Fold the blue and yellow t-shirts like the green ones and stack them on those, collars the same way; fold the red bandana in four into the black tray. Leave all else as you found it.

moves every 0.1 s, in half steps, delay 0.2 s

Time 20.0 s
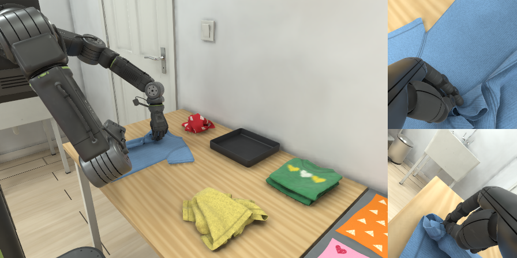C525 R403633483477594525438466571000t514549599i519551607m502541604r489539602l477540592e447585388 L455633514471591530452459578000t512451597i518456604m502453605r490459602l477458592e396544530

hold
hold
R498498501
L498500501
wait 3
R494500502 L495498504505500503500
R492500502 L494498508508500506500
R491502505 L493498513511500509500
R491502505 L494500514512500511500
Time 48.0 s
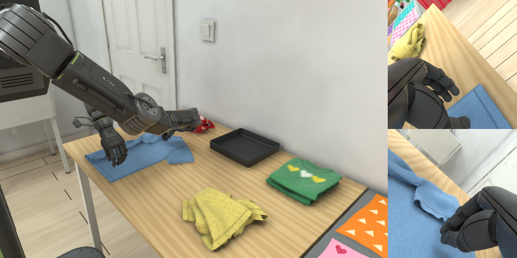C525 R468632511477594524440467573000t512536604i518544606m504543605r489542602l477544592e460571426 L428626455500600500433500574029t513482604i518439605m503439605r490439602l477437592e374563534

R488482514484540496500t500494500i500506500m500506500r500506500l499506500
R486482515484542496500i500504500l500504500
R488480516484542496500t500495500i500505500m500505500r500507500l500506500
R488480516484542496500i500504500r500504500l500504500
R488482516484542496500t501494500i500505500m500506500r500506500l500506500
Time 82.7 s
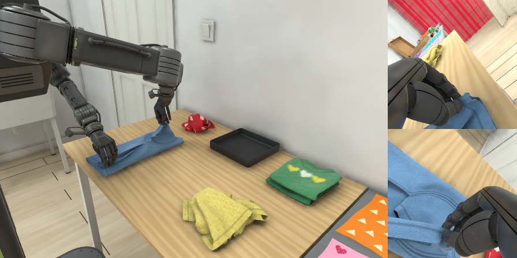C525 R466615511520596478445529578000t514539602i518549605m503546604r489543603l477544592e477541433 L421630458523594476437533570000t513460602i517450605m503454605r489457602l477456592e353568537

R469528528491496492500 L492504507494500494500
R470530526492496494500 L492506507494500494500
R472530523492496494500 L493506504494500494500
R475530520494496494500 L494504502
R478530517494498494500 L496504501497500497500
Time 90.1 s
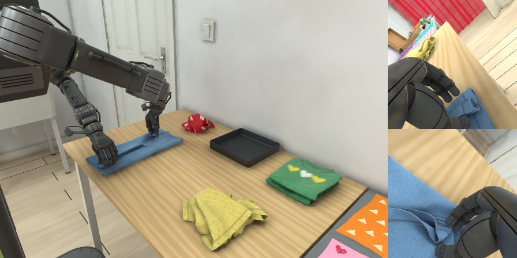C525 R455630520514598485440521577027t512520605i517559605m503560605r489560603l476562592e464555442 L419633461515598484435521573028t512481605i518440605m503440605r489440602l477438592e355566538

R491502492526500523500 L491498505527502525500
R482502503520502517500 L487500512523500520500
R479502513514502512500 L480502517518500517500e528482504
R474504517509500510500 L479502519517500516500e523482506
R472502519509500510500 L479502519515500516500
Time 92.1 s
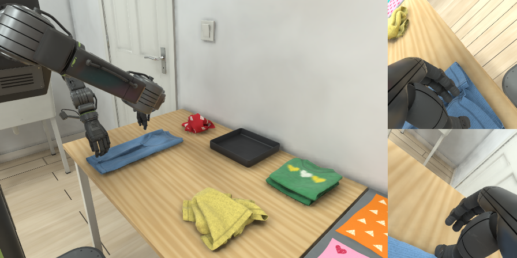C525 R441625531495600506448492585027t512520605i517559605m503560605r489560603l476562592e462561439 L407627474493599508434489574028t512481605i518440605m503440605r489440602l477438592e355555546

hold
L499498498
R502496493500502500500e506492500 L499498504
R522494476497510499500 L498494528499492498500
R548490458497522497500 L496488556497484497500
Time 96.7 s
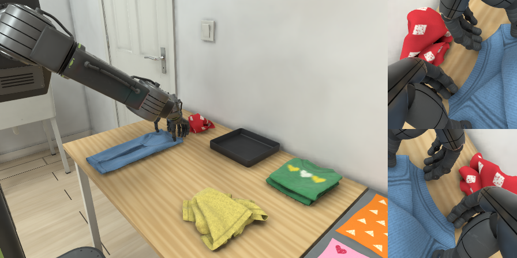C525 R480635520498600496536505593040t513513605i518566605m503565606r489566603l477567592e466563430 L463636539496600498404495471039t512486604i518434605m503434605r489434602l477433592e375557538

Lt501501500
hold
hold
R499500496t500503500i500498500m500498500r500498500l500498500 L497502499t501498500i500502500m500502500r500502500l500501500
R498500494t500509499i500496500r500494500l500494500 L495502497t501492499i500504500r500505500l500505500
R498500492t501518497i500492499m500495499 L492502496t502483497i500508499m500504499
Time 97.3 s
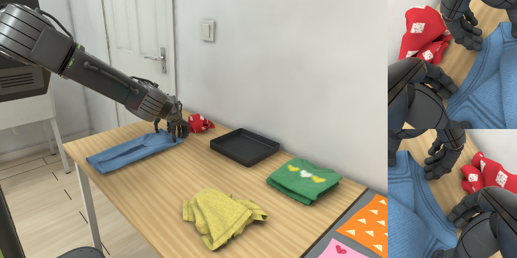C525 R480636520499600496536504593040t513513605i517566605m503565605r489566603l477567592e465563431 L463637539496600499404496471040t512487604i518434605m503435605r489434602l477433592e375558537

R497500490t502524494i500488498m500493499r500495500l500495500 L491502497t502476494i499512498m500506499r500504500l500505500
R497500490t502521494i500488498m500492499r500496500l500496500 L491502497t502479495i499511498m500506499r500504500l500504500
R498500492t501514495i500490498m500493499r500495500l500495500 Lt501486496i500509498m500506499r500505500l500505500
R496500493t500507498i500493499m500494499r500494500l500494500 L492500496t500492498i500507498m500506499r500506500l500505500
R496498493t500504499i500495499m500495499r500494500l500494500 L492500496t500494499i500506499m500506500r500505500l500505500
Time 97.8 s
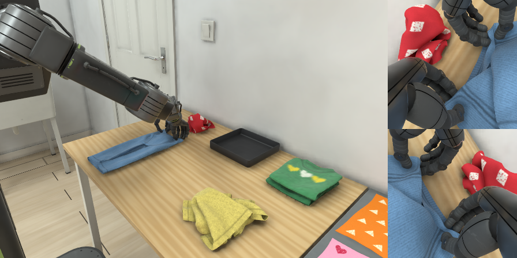C525 R479637519498600496536504593009t514535600i517554604m503559604r489559603l477561592e466564429 L462637539496600499404496471012t514467600i517445604m503440604r489440602l477439592e374558538

R495498491t500503500i500495499m500495499l500495500 L491498497i500506499m500505500r500505500l500504500
Rt500504499m500496499r500496500l500496500 L491498497t500494498i500507499m500504500r500504500l500504500
R498498492t500505499i499495499m500496500l500497500 L492500496t500493497i500508498m500505499r500504500l500504500
R496498493t501505498i499494498m500497500r500497500l500497500 L492500496t500492497i500509498r500503500
R496498493t501505498i499493498m500497500r500497499 L492500496m501504499r500503500l500503500
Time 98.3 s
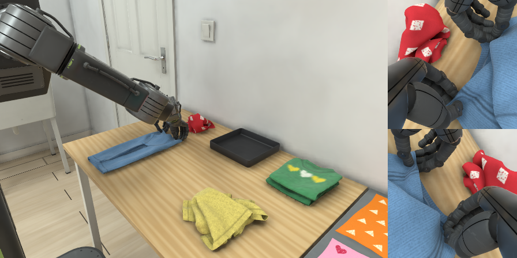C525 R479637518498600496536504593000t514541599i518548603m503550603r489551603l477552592e466564428 L460637539496600499404496471002t515462600i518449604m503447604r489448602l477446592e373558538

R497498490t501506498i500492498m500497500r500497499l500497500 L492500496t500491496i499510497m501504499
R497498490 L491500497t500490496m500505499r500502500l500502500
Rt501507497i500491497r500498500l500497500 L491500497r500502500
R496500493t501508497m500497500r500497500 L491500497i500511497l500502500
R496500493i499491496m500497499 L492500496t500489495r500502500e501496504
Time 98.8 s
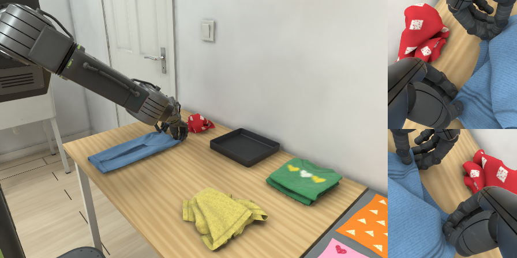C525 R479637516499600496536504593000t513542599i518548604m503546603r489547602l476548592e467564426 L459637538496600499404496471000t515462601i517449605m503450604r489452602l477450592e372558539

Ri499490497l500499500e504496501 Li500512496m501505499
R496498495t502508496m501497499r500498500l500498500 Lt500488495l500502500
R498488494 L497492497i499512496r500501500
R496480495t502509496i500489496 L494482495m500505498
R496472495m500497499r500499500 L494472495r500501500
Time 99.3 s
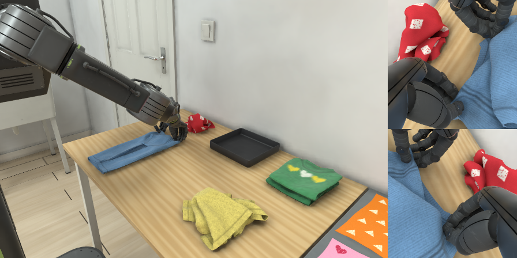C525 R478637516499600496536504593000t513543600i517548605m503545604r489544602l476546592e467564426 L458637538496600499404496471000t515462601i518449605m504450605r489454602l477453592e371558539

R494468495 L494468494t500487494i500513495m500505498r500501500
R494466495r500499500l501499500 L494466494m500505498r500501500l500501500
R494468495t502510495i499489495m500496498 L494468495
R496476495 L497476497
Lt500486494
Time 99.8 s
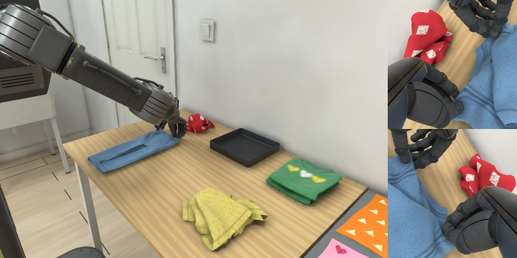C525 R477631515499600496536504593000t513543600i518547605m503545604r489543602l477544592e470563424 L458632537496600499404496471000t515463602i518449605m503451605r489455602l477454592e369556541

Rt500494504i499497500m500497501r500496500l500496500
Lr500501500
Rt500495504i500496500m500497501 Li498514495m501506498
Rt500499502i500494500m500497500r501500500
Rt501505498i500494498m500497499r500503500l500503500
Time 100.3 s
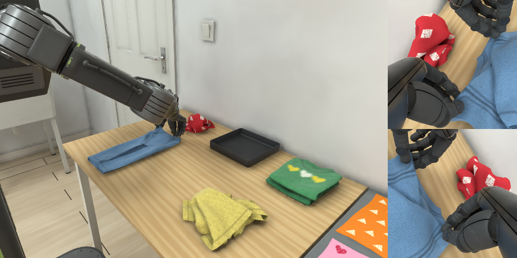C525 R477629515498600496536504593000t513539603i518547606m503543605r489539602l477541592e471562423 L457630537496600498404496471000t516462602i519449606m503451605r489456602l477454592e368555542

Rt500502499i499496499m500499499 Lt500485493r500501500l500501500
Rt500501499
Ri499496499
Rt500502499
hold
Ri500496498
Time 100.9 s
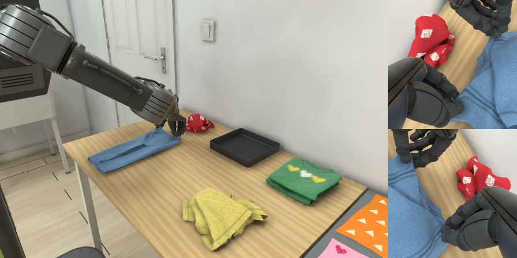C525 R477629515498600496536504593000t512538604i518545606m503542605r489542602l477543592e471562423 L457630537496600498404496471000t515462602i517449606m504452605r489457602l477455592e368555542

Rt501503499i500495498
hold
Rt501504499
R500498500500502500500t500502500i499497499r500501500l500501500
R501500502498504501500t501500500m500501500r500502500l500502500
R501500504498508501500t500492500i500504499m500507500r500507500l500505500
R501500504498508501500t500492500i500504500m500504500r500503500l500505500
R503502503498510501500m501506500r500505500l500505500
R503502503498510501500t500496500r500503500l500504500
R503502503496510501500t500494500i500504499m500507500r500507500l500505500
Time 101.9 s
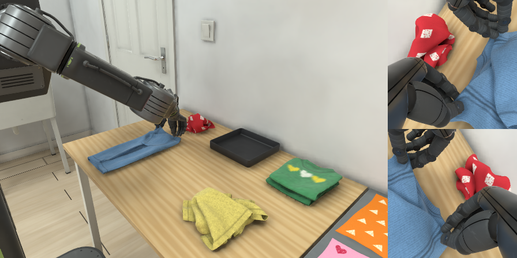C525 R477629515498600495539505592001t513533604i518547605m503546605r489546602l477547592e470562424 L457630537496600498404496471000t515462602i517449606m504452605r489457602l477455592e368555542

R503500503496508501500t500496500i500504499m500504500r500504500l500503500
R504500505498508501500t500494500i500505499m500505500r500506500l500506500
R504500505498510501500t500497500i500504500r500503500l500503500
R503502503498510501500t500494500i500506500m500506500r500507500l500507500
R503502503498510501500t500497500i500504500m500504500r500504500l500503500
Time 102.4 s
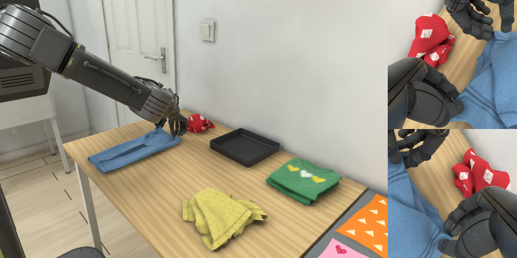C525 R478630516497600493544508590013t512527604i518552605m503552605r489552602l477553592e469562426 L457630537496600498404496471000t515462602i517449606m504452605r489457602l477455592e368555542

R503502503496508501500t500494500i500506500m500506500r500506500l500507500
R501502504496508501500t500491500i500508500m500509500r500508500l500509500
R501506504498506501500
R503512503
R501518504500502500500
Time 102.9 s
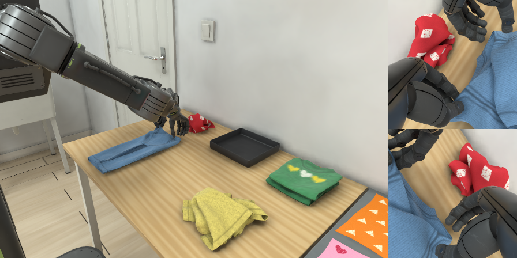C525 R479631517495600491550510586029t512519604i518561605m503561605r489561602l477563592e467562428 L457630537496600498404496471000t515462602i517449606m504452605r489457602l477455592e368555542

R501522502
R500522500
R500518500
R499514498
R499510498
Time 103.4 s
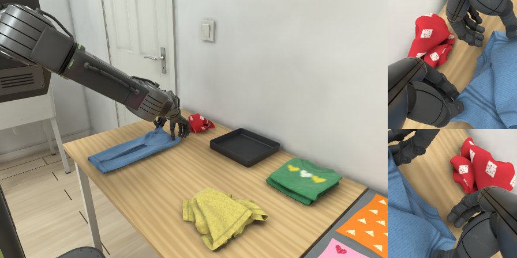C525 R480634518495599491551510585040t512513604i518565605m503566605r489566602l477567592e465563431 L457630537496600498404496471000t515462602i517449606m504452605r489457602l477455592e368555542

R499506498
hold
hold
hold
R499500496t500501500r500497500l500498500
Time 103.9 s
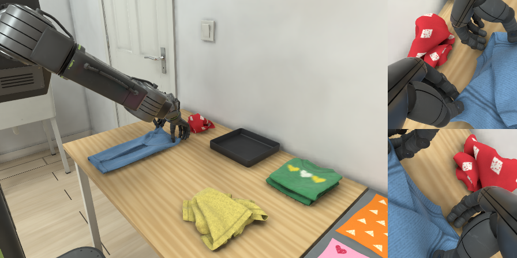C525 R480636518495599491551510585040t512513604i518565605m503566605r489566602l477567592e464564432 L457630537496600498404496471000t515462602i517449606m504452605r489457602l477455592e368555542

R496500495t501510499i500496500m500498500r500495500l500495500
Rt502518497i500491499m500496499
R496502493t502523495i499488499m500493499r500497500
Rt502519495i499489498m500493499r500496500l500496500
R496500493t501513496i500492498m500493499r500495500l500495500
Ri500493498m500494499r500494500l500493500
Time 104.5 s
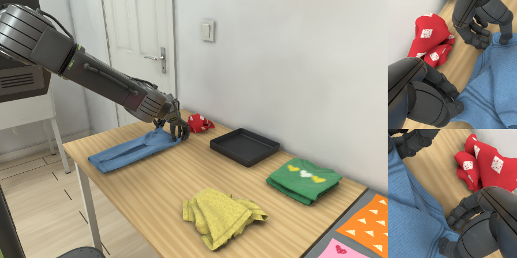C525 R479637518495599491551510585019t514528602i518558604m503562604r489561602l477563592e464564431 L457630537496600498404496471000t515462602i517449606m504452605r489457602l477455592e368555542

R496500493t500505498i500494499m500495499r500495500
Rt500505498i500494499m500495499r500496500l500496499
R496500493t500506498i500494499m500496500r500497500l500497499
Rt500507498i500493498m500496500r500497500l500497500
R496500493r500497500
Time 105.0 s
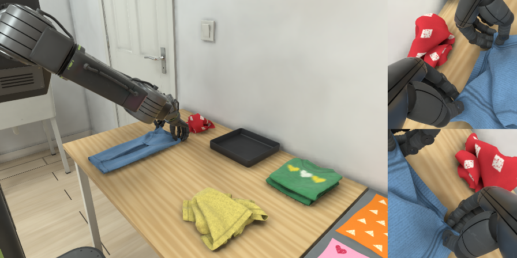C525 R479637517495599491551510585002t514537600i517551604m503553603r489553602l477554592e465565430 L457630537496600498404496471000t515462602i517449606m504452605r489457602l477455592e368555542

R496500493t501508497i500492498m500496499r500497500l500497500
R496500493t501509497i500491498m500496499r500497500
R496500493l500498500
R496502493i499490497m500496499r500498500l500498500
R496502493t501510496m500495499r500498500l500498500
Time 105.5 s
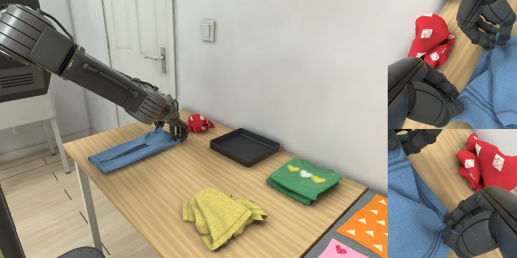C525 R478637516495599491551510585000t514538601i518551605m503551604r489549602l476551592e465565429 L457630537496600498404496471000t515462602i517449606m504452605r489457602l477455592e368555542

R498502492t501511495i499489496
R498502492r500498500l501498500
R498504492
hold
hold
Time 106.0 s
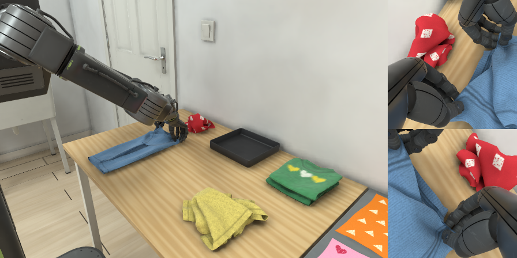C525 R478637516495599491551510585000t514538601i518551605m503550604r489546602l477548592e465565428 L457630537496600498404496471000t515462602i517449606m504452605r489457602l477455592e368555542

Ri499488496
Rm500495498
hold
R498504494i500488496
Rt501512495
hold
R498502494500500500500r500499500l500499500
R496488495504500499500m501495498 L497494497501500497500
R496474493505498496500t501512494i499487495 L496488495
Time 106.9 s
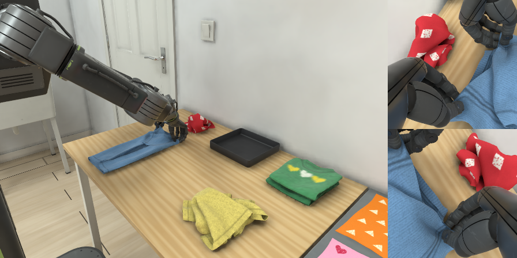C525 R478637515495600492551510585000t514539601i517551605m503550604r489546602l477547592e465565428 L457630537496600498404496471000t515462602i517449606m504452605r489457602l477455592e368555542

R495460491509496495500 L494484494501500496500
R495452491511496495500 L493482492501500496500
R490450488511496495500e524488470 L491480490503500495500
R488450487510496493500 L488478487503500495500
R481454481512496490500 L481476481506500492500
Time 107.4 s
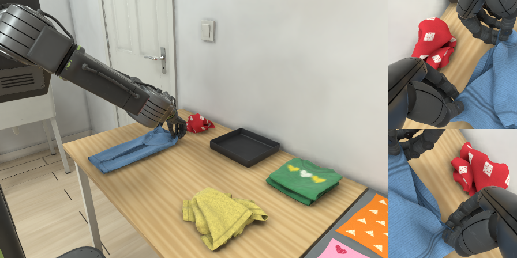C525 R477631514498600496550505586000t514539601i516551605m504548604r489545602l477546592e468565424 L457627536498600499404498471000t515462602i517449606m504452605r489457602l477455592e367554543

R473456473513496488500 L473472475509500489500
R466460464515496487500 L467468468512500486500
R463460461514496485500 L461464462514500485500
R460464458514496485500 L458464459514500485500
R457466457514496485500 L457466457514500485500
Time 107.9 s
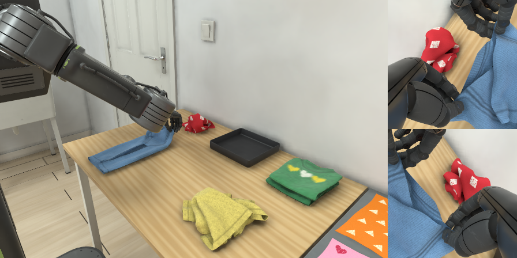C525 R473622510505600504548494588000t514539601i516551605m504548604r489545602l477546592e471564415 L453622532505600504404506472000t515462602i517449606m504452605r489457602l477455592e361555545

R455470457514494485500 L457470457514500485500
R455474455512496486500 L454476453512500486500e459512496
R454478453511496488500 L452480454512500486500e461512495
R452482452511496488500 L452482452512500486500
R452486452511496488500e493510458 L452484452511500488500
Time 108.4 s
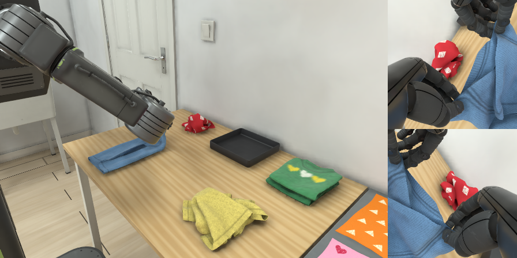C525 R465616503515598514544481588000t514539601i516551605m504548604r489545602l477546592e471567405 L445616525515598514406518473000t515462602i517449606m504452605r489457602l477455592e351558545

R452488452510496486500 L452486452511500488500
R452490454511496488500 L452490452511500488500
R452494452511498488500 L454492452511500488500
R452496452511498488500 L454496452511500488500
R452498452511500488500 L452498452509500489500
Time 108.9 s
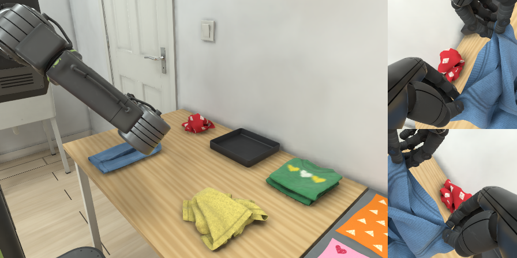C525 R457614495522595521540472587000t514539601i516551605m504548604r489545602l477546592e469569397 L436614517522595521407527474000t515462602i517449606m504452605r489457602l477455592e343561543

R452500454509500489500e479516467 L452502452509500489500e474520483
R455504455510500491500e480514470 L455502455510500491500m500506497
R467504466 L467502466
R481502481505500496500 L481500481505500496500
hold
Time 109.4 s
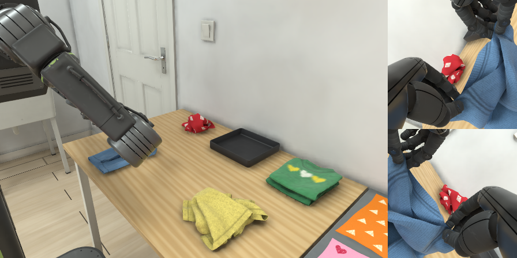C525 R448613486529592527537463585000t514539601i516551605m504548604r489545602l477546592e465573389 L427613508529592527410536476000t515462602i517449606m504452605r489457602l477455592e337565540

hold
hold
hold
hold
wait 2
R498500501
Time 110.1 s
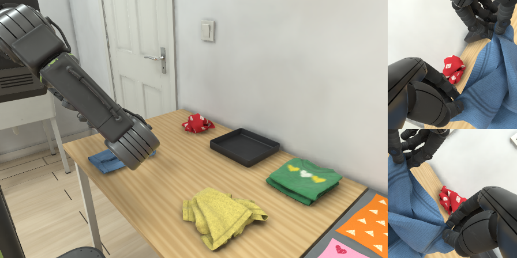C525 R446614484531591529536461585000t514539601i516551605m504548604r489545602l477546592e464573387 L425613506531591529410538477000t515462602i517449606m504452605r489457602l477455592e336566539

hold
hold
R499500498
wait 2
R488506487501500497500 L488508487501500497500
R476512476505500494500 L475514474505500494500
R464518465506500494500 L464520465506500492500
R461522462508500491500 L460522460508500491500
R460524460508500491500 L460522460508500491500e465530463
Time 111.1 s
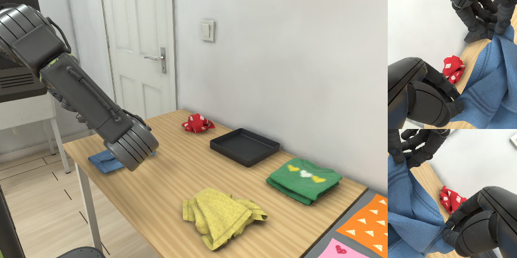C525 R444615483532590530536460584000t514539601i516551605m504549604r489545602l477546592e463574387 L424614505532590529411539477000t515462602i517449606m504452605r489457602l477455592e335567538

R461524462508500491500 L461524462508500491500e457532457
R463524463506500494500e460520464 L462524464506500494500e454532452
R464524465506500494500 L464524465506500494500e454530452
R467524466506500494500 L467524466506500494500i500515494e457526450
R467524466506500494500e461514470 L467526468506500494500e464522457
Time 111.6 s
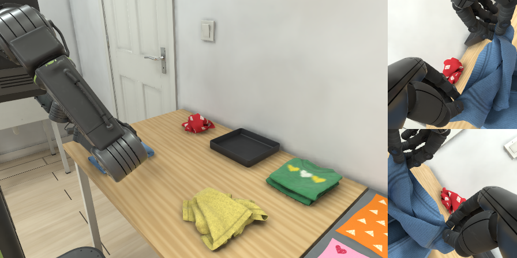C525 R437619476537587534533454582000t514539601i516551605m504548604r489545602l477546592e457578381 L417619498537587534413545479000t515462602i517449606m504452605r489457602l477455592e328572531

R469524468506500494500e458514467 L470526470506500494500e466520458
R470524472505500494500e460514471 L470524470506500494500e468518458
R473522473505500494500 L473522473505500494500e472514465
R476520476 L476520476503500495500
R479520479503500497500 L479520479503500497500
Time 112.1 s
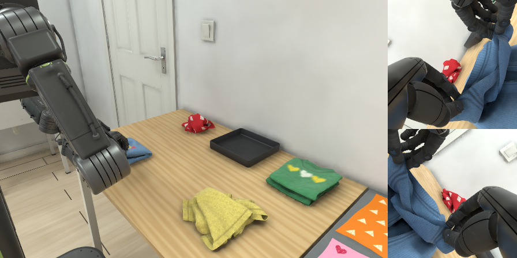C525 R431624470540584537531449580000t514539601i516551605m504549604r489545602l477546592e449581375 L411624492540584537415549481000t515462602i517449606m504452605r489457602l477455592e321577522

R482518483503500497500 L482518483503500497500
R483518484503500497500 L483518484503500497500
R485516484503500497500 L485516484503500497500e488506481
R488512487 L488512487e488506483
hold
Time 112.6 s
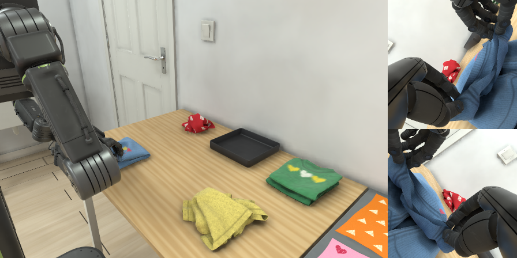C525 R427628466542582539530447579000t514539601i516551605m504549604r489545602l477546592e445582372 L407627488543582539416552482000t515462602i517449606m504452605r489457602l477455592e318579518

hold
hold
hold
hold
hold
L499498503
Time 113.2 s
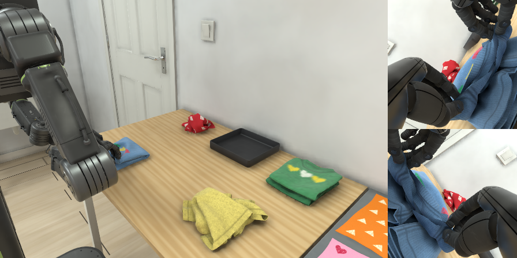C525 R426629465543581540530446578000t514539601i516551605m504549604r489545602l477546592e444582372 L405629487543581540417553483000t515462602i517449606m504452605r489457602l477455592e316579516

hold
hold
L500500500
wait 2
R497500497 L497500499
R494500494e489502491
R491502492e481502487 L497502497
R489502491e478502484 L497502497
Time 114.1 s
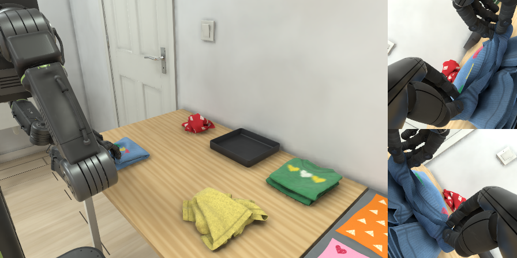C525 R425629465543581540530446578000t514539601i516551605m504549604r489545602l477546592e444582372 L405629487543581540417553483000t515462602i517449606m504452605r489457602l477455592e316579516

R488502489 L497502497
R490502488t501511495i501487496 L497502497
R494500494497500503500t501509496i501489496m500496499 L499500498497500503500t500491496i500512496m500505498r500499500l500499500
R497498497494500506500t501508497i500489497m500497499 L499498498494500506500t498502500i500505498m500500499r500494500l500495500
R498496501492500509500t499503499i499492498m500498500r500501500l499501500 L500496500490500509500t498510502i500501499m500498499r500493500l500494500
